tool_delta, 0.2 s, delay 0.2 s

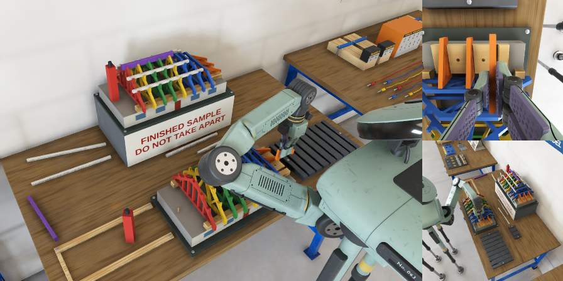R 316 889 925, 0 100 1, 56 1 -83, 7. Base. Camera 1062, 5 68 73, 100 -7 0

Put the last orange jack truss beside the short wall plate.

R494507553499499499493 B500500500
